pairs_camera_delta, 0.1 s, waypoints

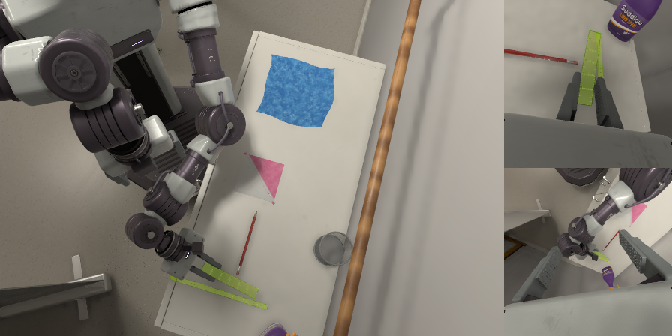R -186 -6 713, 0 25 97, 88 -46 12, 104. L -89 266 966, 67 56 49, -44 83 -34, 24. Camera 1045, 0 -25 -97

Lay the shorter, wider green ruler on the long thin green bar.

R: position x=+0 y=+0 z=+0 | L: position x=-27 y=+27 z=+5 rotation rx=-0.3 ry=+0.4 rz=+1.0 grip=-10
